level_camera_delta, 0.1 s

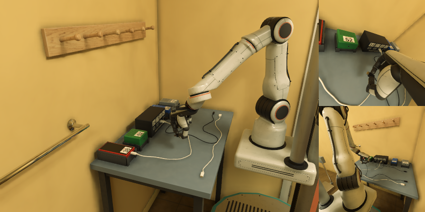R 87 559 1031, 1 100 0, -39 1 92, 2, tips 24 50 154, 26 82 155, 9 64 89, -14 60 80, -31 60 73. Base. Camera 620, -1 36 93, 100 2 0

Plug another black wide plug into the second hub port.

R494501529501518500498t504526486i504477487m500500500r500500500l501500500 B500500500
